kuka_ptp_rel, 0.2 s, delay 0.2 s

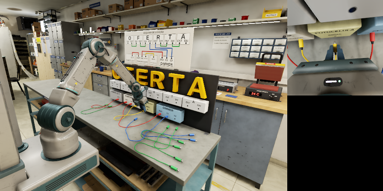R joints -19 38 -21 103 34 17 -24, 667 26 914, 44 -2 -90, -3 -100 0, 11. Torso joints 519. Base. Camera -177 -680 1363, 73 61 -29, 65 -76 2

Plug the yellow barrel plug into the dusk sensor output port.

PTP_REL {A1 0.15, A2 0.72, A3 -0.16, A4 -1.34, A5 -0.16, A6 0.68, A7 0.30}
GRIP(0.0)
